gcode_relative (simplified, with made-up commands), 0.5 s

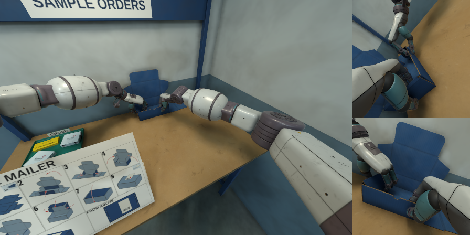R 925 147 59, 7 33 -94, 89 41 21, 0, tips 21 47 152, 29 63 154, 7 65 154. L 910 316 46, 24 11 -96, -47 88 -2, 46, tips 21 -25 153, 30 -94 155, 6 -90 155. Base. Head 3 40. Camera 225 4 567, 77 4 -64, 5 -100 0

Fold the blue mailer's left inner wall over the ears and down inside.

T1 M100 (thumb) 1.1 0.0 0.8
T2 G91 G1 X-2.5 Y4.1 Z-13.0 A-1.9 B4.4 C-0.4 S35.8
T2 M100 (thumb) 0.2 -5.1 -0.9
T2 M100 (index) -0.1 6.8 -1.2
T2 M100 (middle) 0.0 1.4 -1.0
